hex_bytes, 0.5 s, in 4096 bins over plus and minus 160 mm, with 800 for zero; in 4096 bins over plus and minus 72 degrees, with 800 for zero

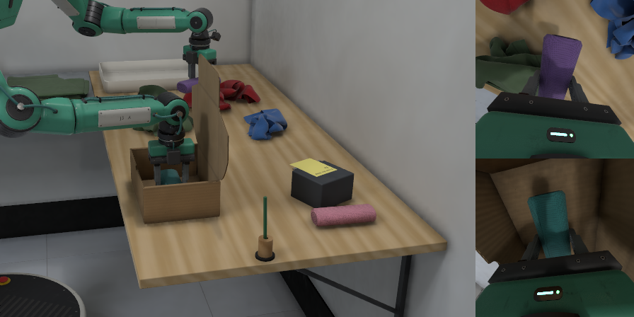R -153 728 1573, -1 100 0, 97 1 25, 57. L -112 617 2127, -1 100 0, 72 1 -70, 57. Base. Camera 1523, 1 38 92, 100 -2 0

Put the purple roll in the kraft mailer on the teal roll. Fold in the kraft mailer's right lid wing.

8017FE8907FC7F97FF55B8008008008008008009E2800800800
